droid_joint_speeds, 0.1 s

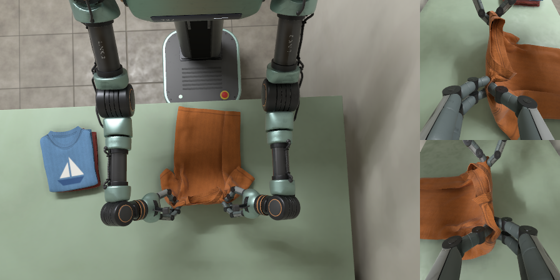R joints 43 0 54 38 -95 4, 633 -98 101, 0 61 -79, 100 0 0, 0, tips 0 -3 141, 12 8 144, -12 8 144. L joints 44 -2 53 37 -94 5, 632 75 100, -1 -61 -79, -100 0 1, 0, tips 0 4 142, 12 -8 145, -12 -8 145. Torso joints 745. Base. Camera 497 15 1215, -6 1 -100, 4 100 1

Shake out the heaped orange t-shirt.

[-0.13, 0.00, 0.25, 0.01, -0.09, 0.07, 1.00, 0.000, 0.000, 0.000, 0.000, 0.000, 0.000, 0.000, 0.000, 0.000, -0.13, 0.00, 0.23, 0.00, -0.08, 0.05, 1.00, 0.000, 0.000, 0.000, 0.000, 0.000, 0.000, 0.000, 0.000, 0.000, 0.000, 0.023, 0.000, 0.00]
